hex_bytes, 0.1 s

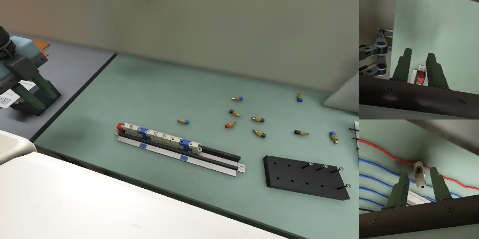R 824 382 -118, 0 100 1, -95 1 -32, 36. L -326 276 258, 0 100 0, 30 0 95, 26. Base. Head 17 54. Camera 432, 0 81 58, 100 0 0

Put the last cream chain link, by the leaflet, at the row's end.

800800800800800800FF8800800800800800800C30800800800800800
